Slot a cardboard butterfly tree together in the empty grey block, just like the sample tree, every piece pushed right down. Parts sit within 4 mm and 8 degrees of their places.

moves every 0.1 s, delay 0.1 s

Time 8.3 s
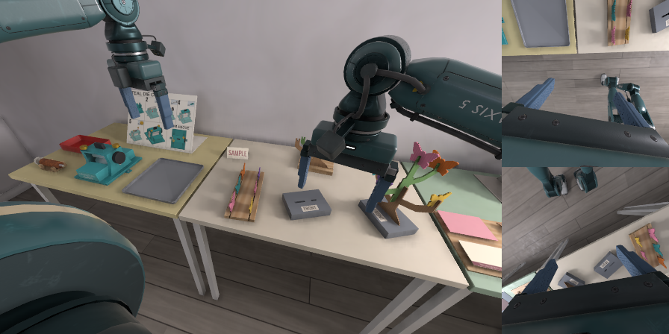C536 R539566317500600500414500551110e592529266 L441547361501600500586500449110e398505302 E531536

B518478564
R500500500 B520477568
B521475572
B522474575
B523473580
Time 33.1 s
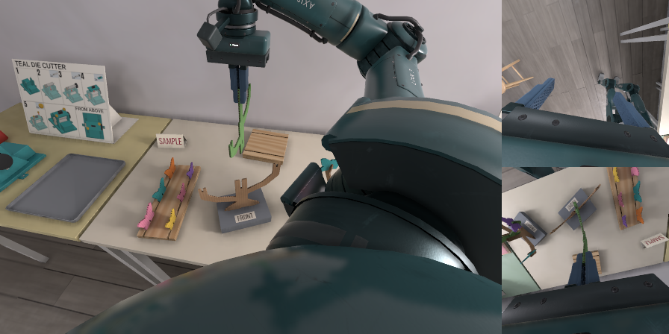C547 R494556351500600500402500519004e562531349 L359543192500600501564500577110e413500140 E449547

R499503463499481500500
R500505467500481500500e500496500
R501508476500481500500
R501509486499483500500
R501507494499489500500
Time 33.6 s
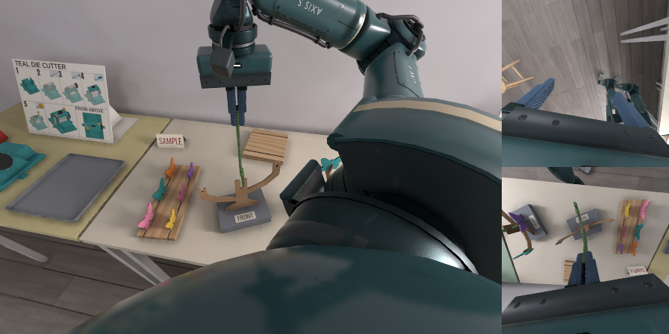C547 R493558333500600501401500484004e562530349 L359543192500600501564500577110e413500140 E449547

hold
hold
hold
R500501500
R500503500500501499500
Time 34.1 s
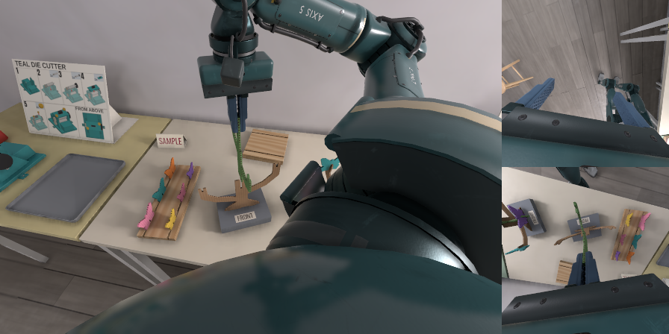C547 R494560332499600500403499474004e562531349 L359543192500600501564500577110e413500140 E449547

R499505499
R499505499
R500506500
R500506501
R500506500
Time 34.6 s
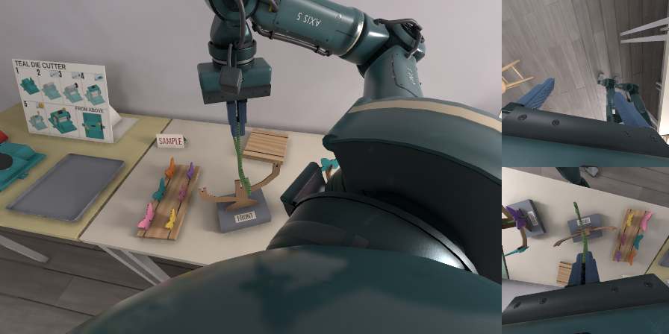C547 R494563332500600500403500475004e562531349 L359543192500600501564500577110e413500140 E449547

R500505500
R500505500
R500506500
R500506500
R500506500
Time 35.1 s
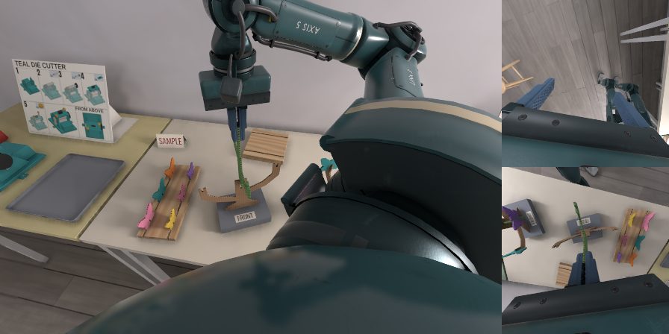C547 R493565332500600500403500475004e563532349 L359543192500600501564500577110e413500140 E449547

R500506500
R500506500
R500505500
R500505500
R500506500
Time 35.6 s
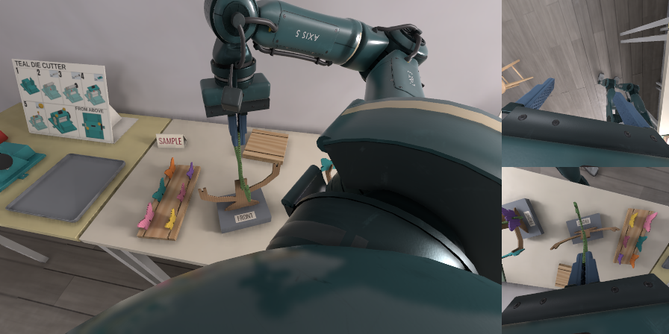C547 R493569332500600500403500475004e564533348 L359543192500600501564500577110e413500140 E449547

R500506500
R500506500
R500506500
R500506500
R500505500
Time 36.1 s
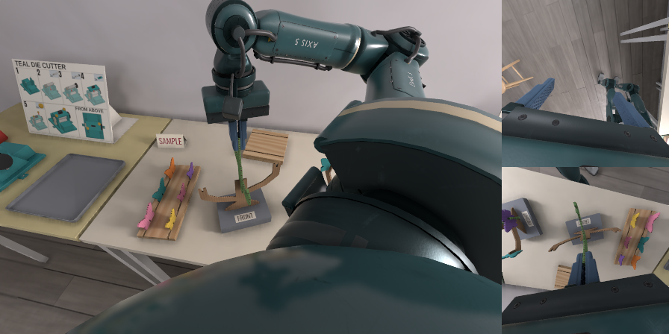C547 R493572332500600500403500475004e564534348 L359543192500600501564500577110e413500140 E449547

R500505500
R500506500
R500506500
R500506500
R500506500
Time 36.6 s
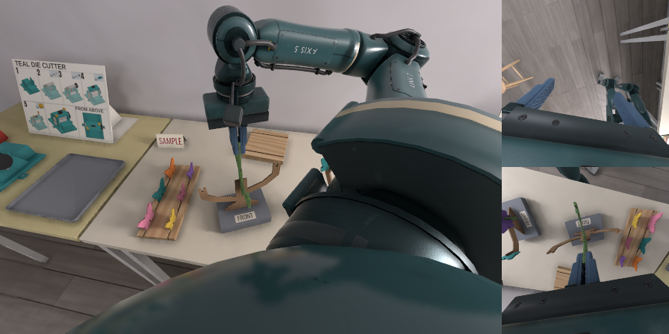C547 R493575332500600500403500475004e565535348 L359543192500600501564500577110e413500140 E449547

R500506500
R500505500
R500505500
R500506500
R500506500
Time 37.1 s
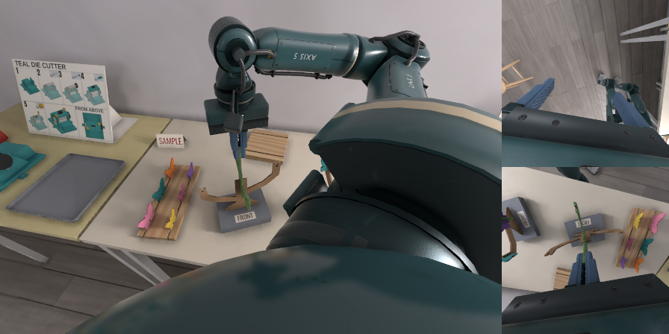C547 R493578332500600500403500475004e565535348 L359543192500600501564500577110e413500140 E449547

R500505500
R500504500
hold
R500500500
R500499500
hold
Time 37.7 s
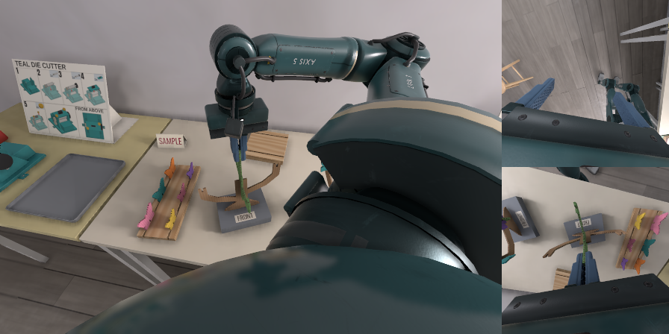C547 R494580332500600500403500475004e566536348 L359543192500600501564500577110e413500140 E449547

hold
hold
R500500500500500500526
hold
hold
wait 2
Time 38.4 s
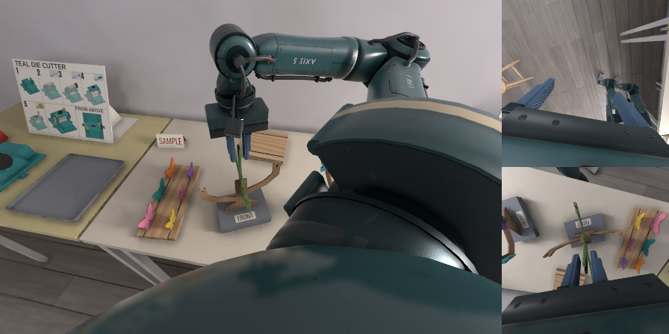C547 R494580332500600500403500475019e566536348 L359543192500600501564500577110e413500140 E449547

hold
hold
hold
R500493500
R500485500
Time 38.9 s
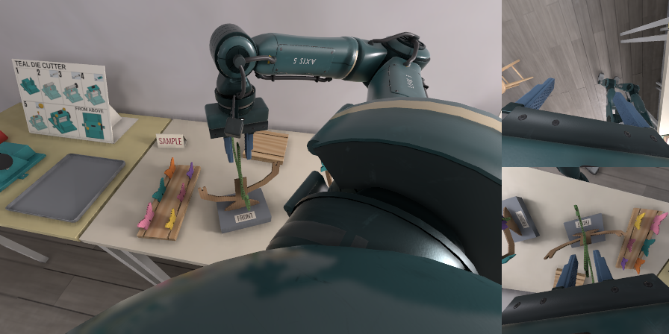C547 R494580332500600500403500475030e566536348 L359543192500600501564500577110e413500140 E449547

R499479500500503500500
R498476500500507500500
R494476500500512500500
R489480499500516500500
R481488499500518500500e479491508
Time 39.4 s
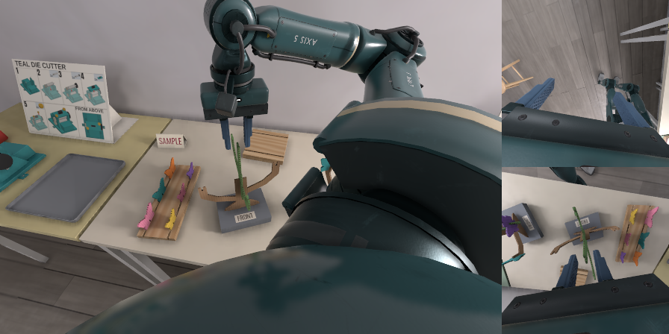C547 R493570332500600500402500482030e563534349 L359543192500600501564500577110e413500140 E449547

R476497499500518500500e475492508
R475505499500518500500e475495507
R476511498500518500500
R478514498500518500500
R479516498500518500500
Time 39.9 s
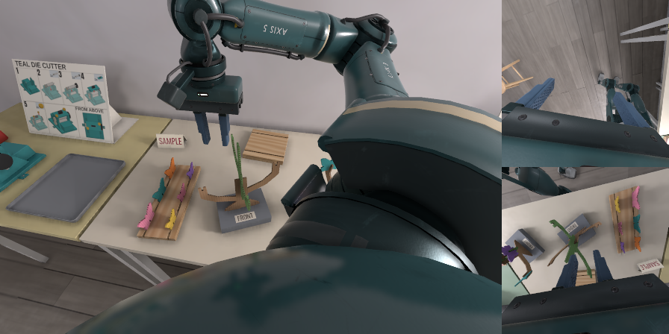C547 R482568331501600500401501515030e550531353 L359543192500600501564500577110e413501140 E449547

R480516499500518501500
R481517499500518501500
R481519499500518501500
R481519499500518500500
R482520499500518500500
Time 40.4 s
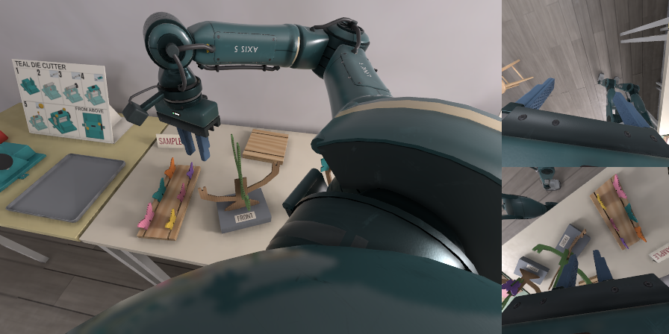C547 R470578330500600500413500550030e540533355 L359543192500600501564500577110e413500140 E449547

R483520498500518500500
R484520499500518500500
R483520499500518501500
R484520499500517501500e487504500
R484521498500518500500
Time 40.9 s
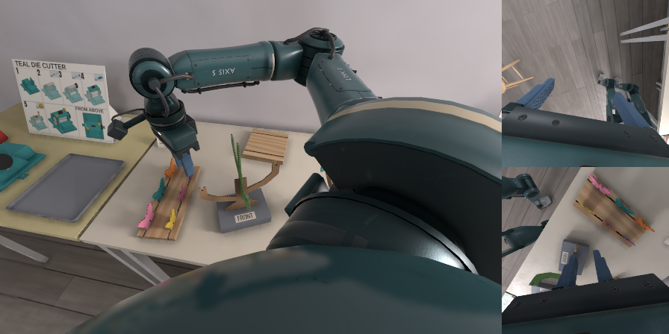C547 R461588330500600499435501576030e531536355 L359543192500600501564500577110e413500140 E449547

R484521499500518500500
R485522499500518500500
R486522499500518501500
R486522499501518501500
R486522499500518500500
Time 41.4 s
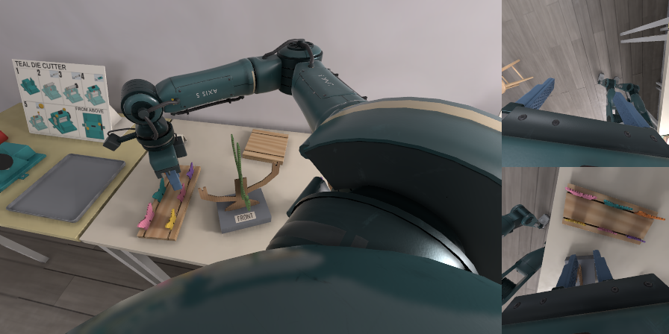C547 R453600329500600499463501593030e523540355 L359543192500600501564500577110e413501140 E449547

R487521499500518500500
R489518499500518500500
R492514499500516500500
R495507500500510501500
R499502500
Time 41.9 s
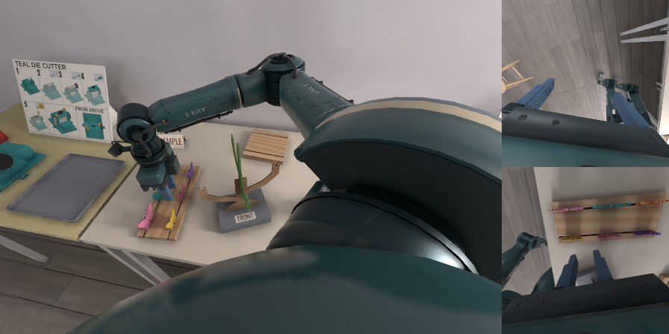C547 R446610329501600499495501600030e516546353 L359543192500600501564500577110e413501140 E449547

hold
R500500500500500500500
R500500500
B500501498
B501504496
B503507493
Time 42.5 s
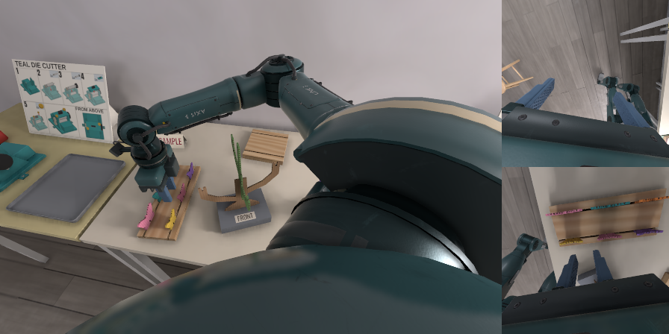C547 R446611329500600499499501600030e516546353 L359543192500600501564500577110e413501140 E449547

B504509489
B505512486
B506515483
B507517481
B508519478
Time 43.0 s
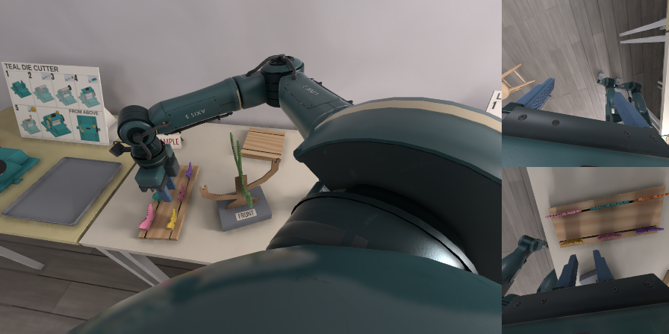C547 R446611328500600499499501600030e516546352 L359543192500600501564500577110e411501140 E449547

B509521475
B510524472
B511526470
B512528467
B513530465
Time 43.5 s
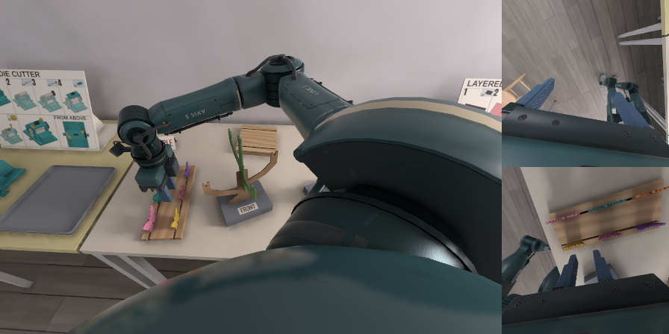C547 R446611329500600499499501600030e516546352 L359543192500600501564500577110e410501140 E449547

B514531463
B515533461
B515534459
B516536458
B516537457
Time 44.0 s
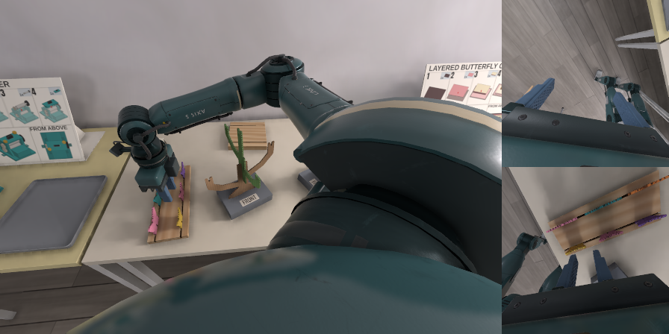C547 R446611329500600499499501600030e516546353 L359543192500600501564500577110e413501140 E449547

B516538456
B517538455
B518539453
B518540453
B518540453
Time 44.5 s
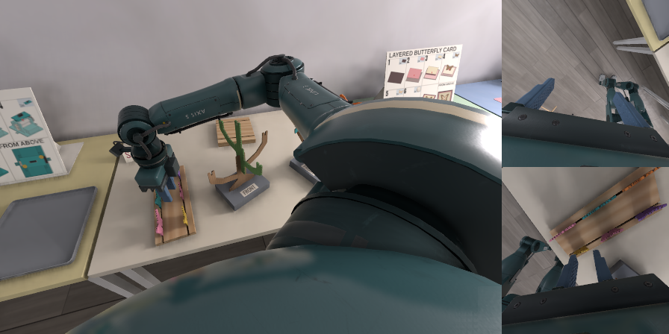C547 R446611329500600500499500600030e516546352 L359543192500600501564500577110e409501141 E449547

B518540453
B518539453
B517539453
B517539454
B517539455
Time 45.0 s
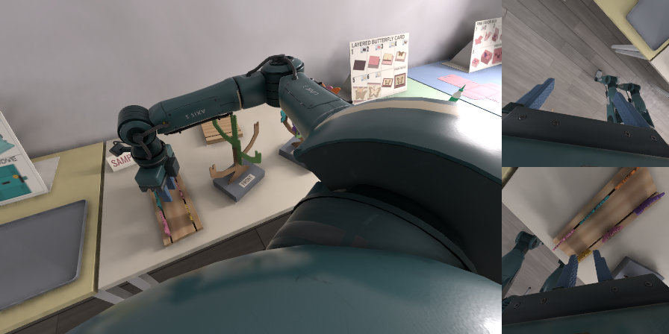C547 R446611329500600499499501600030e516546353 L359543192500600501564500577110e413501140 E449547

B517538456
B516536457
B516536458
B515535459
B514533462
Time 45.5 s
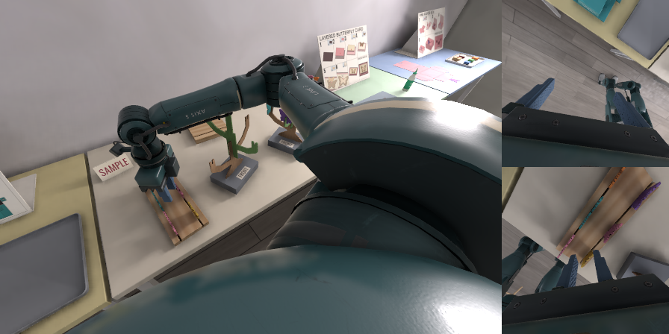C547 R446611329500600499499501600030e516546353 L359543192500600500564500577110e412501140 E449547

B514531463
B513529465
B512527468
B511526470
B510524472
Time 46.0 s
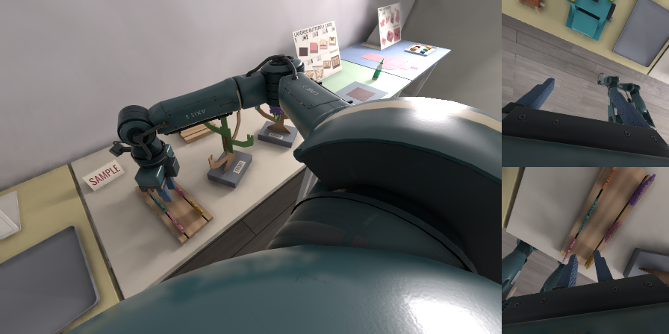C547 R446611329500600499499501600030e517546353 L359543192500600501564500577110e413501140 E449547

B509521475
B508519478
B507517481
B506514483
B504512486
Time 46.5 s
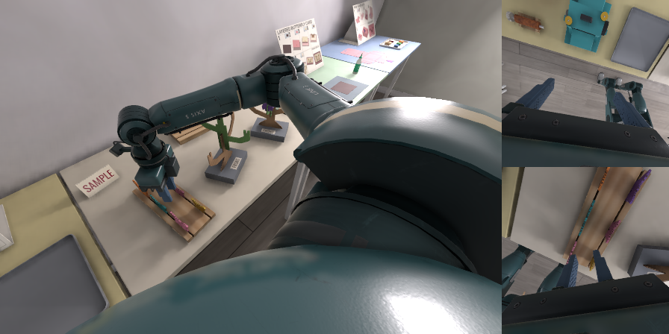C547 R446611329500600499499501600030e516546353 L359543192500600501564500577110e411501140 E449547

B503509490
B502506493
B502503496
hold
hold
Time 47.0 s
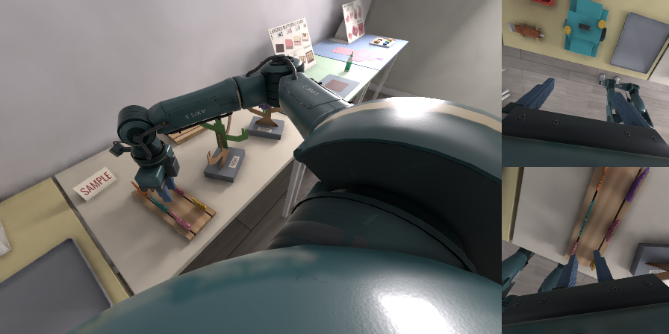C547 R446611329500600500499500600030e516546353 L359543192500600501564500577110e413501140 E449547

hold
R494500501500507500500
R488500502500514500500
R483500503500516500500
R481501503500516500500
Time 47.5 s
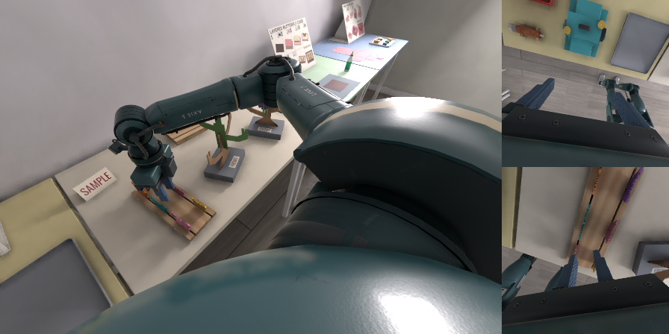C547 R444611329500600500506500600030e514546353 L359543192500600501564500577110e413501140 E449547

R480503503500517500500
R480506503500517500500
R483511503500516500500
R487515502500516500500
R493515501500517500500
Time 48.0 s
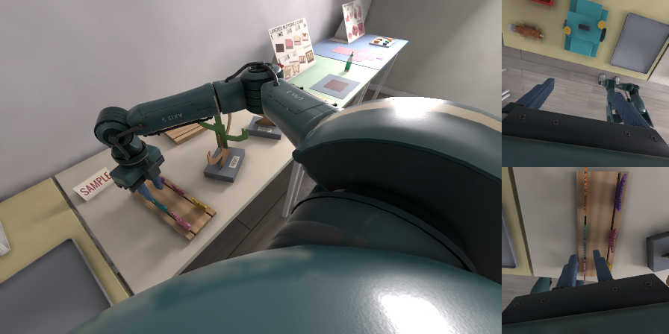C547 R434614331500600499538501592030e506548350 L359543192500600501564500577110e413501140 E449547

R497512501500515500500
R499507500500509500500
R500503500
hold
hold
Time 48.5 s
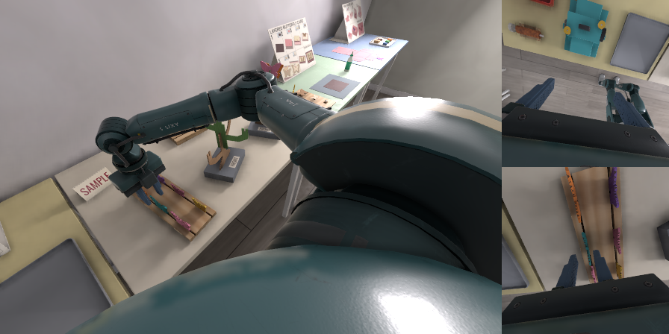C547 R432619331500600499557500582030e503551348 L359543192500600501564500577110e413501140 E449547

R500505501501500500500
R500512502
R500519502501500500500
R500522502
R500521501
R500516500
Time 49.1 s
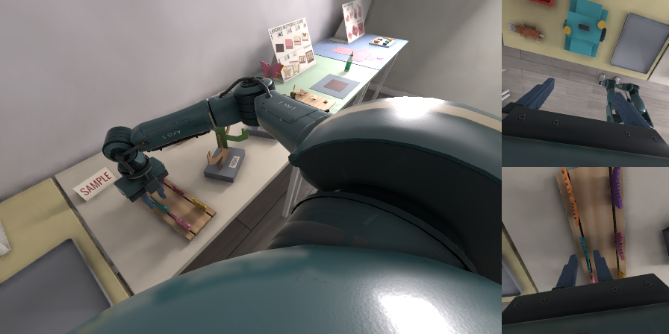C547 R432626332500600501557499582030e503555348 L359543192500600501564500577110e413501140 E449547

R500509500
hold
hold
R500499500500500500470
hold
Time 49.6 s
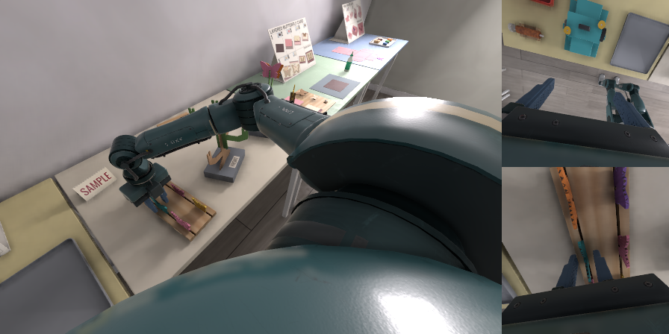C547 R432631332500600501556499583030e503557347 L359543192500600501564500577110e413501140 E449547

R500500500
hold
hold
hold
hold
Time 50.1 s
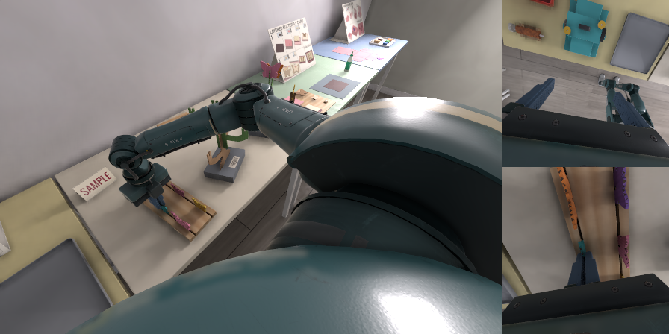C547 R432630332500600501557499583003e503557347 L359543192500600501564500577110e413501140 E449547

hold
R500493500
R501485500
R503475502500497500500
R507468505500494500500
R514461511500494499500
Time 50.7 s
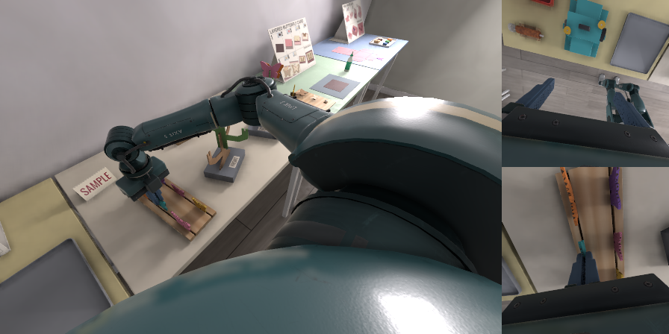C547 R433623333500600501554499584003e504554348 L359543192500600501564500577110e413501140 E449547

R522457515500494499500
R528459520499493499500
R532462523499493499500e534479510
R534465525500494499500e536481508
R536468526500494499500e538483506
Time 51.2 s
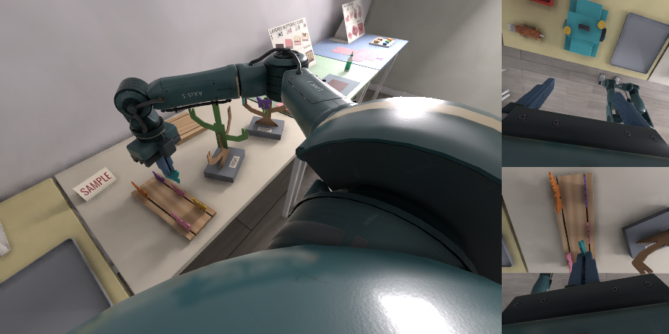C547 R446601342501600500544499590003e518543354 L359543192500600501564500577110e413501140 E449547

R537472527499493499500
R536476527499493499500
R533483524500494499500
R528490521500494499500
R519500514500494499500
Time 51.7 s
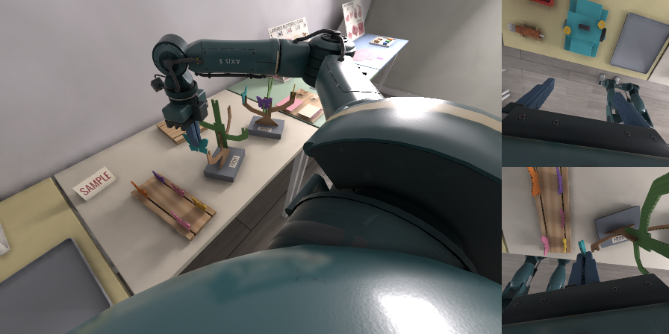C547 R465588356502600500532500595003e537537355 L359543192500600501564500577110e413500140 E449547

R510507508500494499500
R504507503500496499500
R501503501
hold
hold
hold
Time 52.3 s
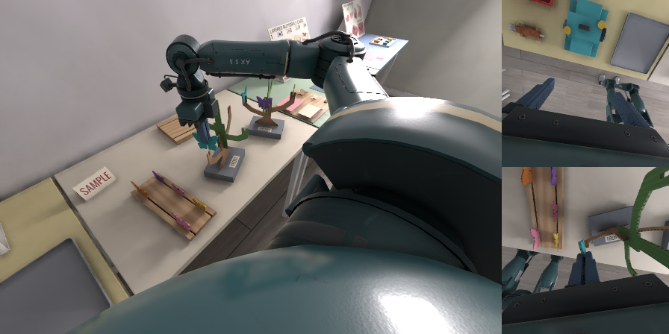C547 R469590359503600500526500597003e542537355 L359543192500600501564500577110e413500140 E449547

R500502500
R499504500
R499505500
R499505500
R499505499
R499505499
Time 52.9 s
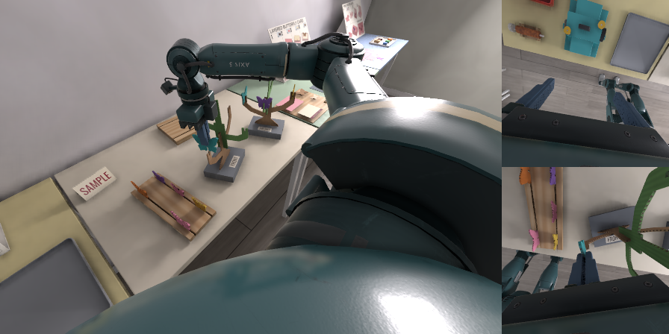C547 R469592359503600500526499597003e542538355 L359543192500600501564500577110e413500140 E449547

R500505500
R500505500
R500505500
R500505500
R500505500
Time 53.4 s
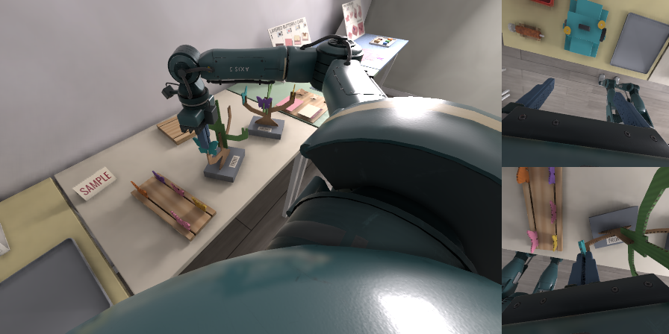C547 R468594359503600500526500597003e542539355 L359543192500600501564500577110e413500140 E449547

R500505500
R500505500
R500505500
R501505500
R501505500
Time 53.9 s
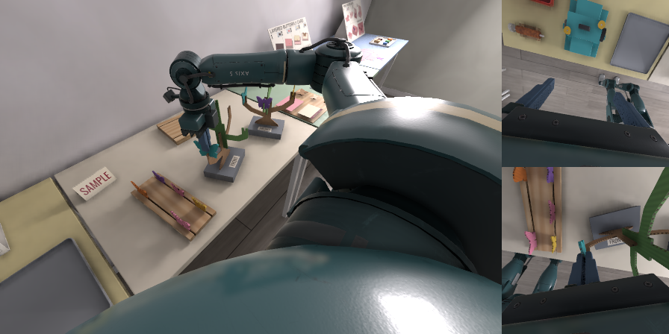C547 R468597359503600500526500597003e542540355 L359543192500600501564500577110e413500140 E449547

R500506500
R500505500
R500504500
R500503500
R500501500
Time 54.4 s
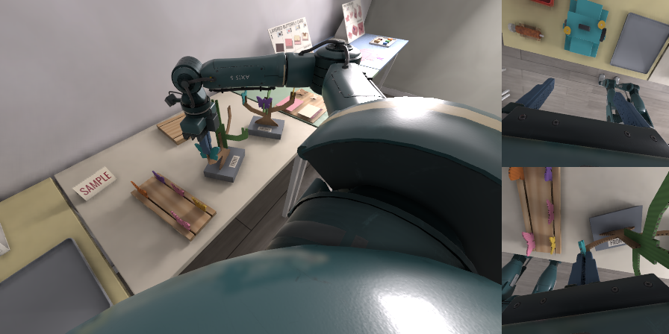C547 R469600359503600500526500597003e542541355 L359543192500600501564500577110e413500140 E449547

hold
R500499500
hold
hold
hold
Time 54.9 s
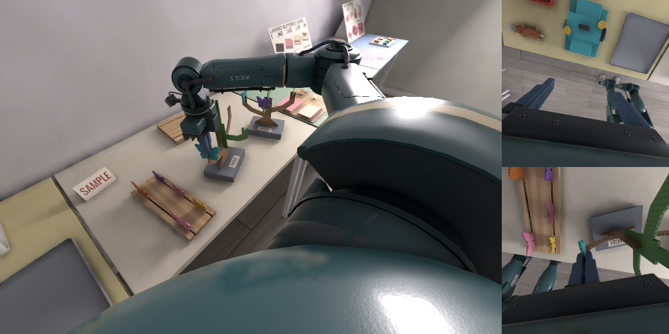C547 R469600359503600500526499597003e542541355 L359543192500600501564500577110e413500140 E449547

R500500500500500500526
hold
hold
hold
hold
hold
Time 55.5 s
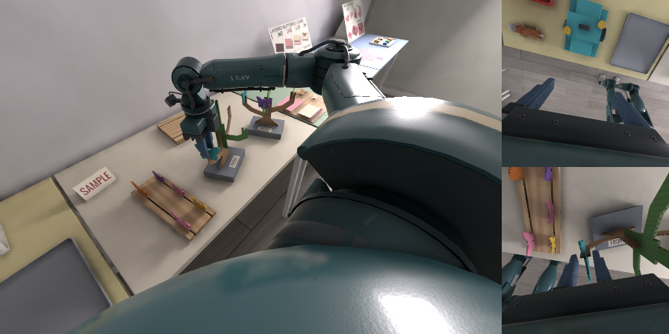C547 R469600359503600500526499597029e542541355 L359543192500600501564500577110e413500140 E449547

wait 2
R500493500
R498484500
R489475500500502500500
R477473501500505500500
R462482501500506500500
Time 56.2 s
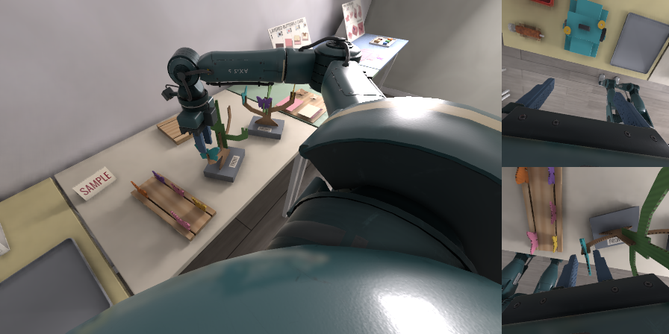C547 R467594359503600500527500596029e540539355 L359543192500600501564500577110e413500140 E449547

R450494501500506500500e451494499
R445508501501507501500
R447519501501507501500
R453531501500507501500
R457537502500506501500
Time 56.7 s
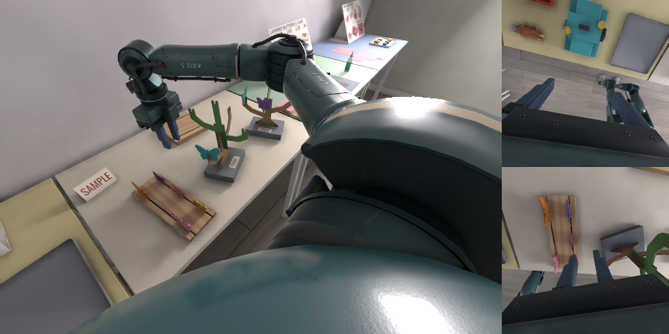C547 R442594359502600500538499592029e516539353 L359543192500600501564500577110e413501140 E449547

R464543501501506501500
R470546501501507501500
R479544501501507501500
R488538501501506501500
R494529501501506501500
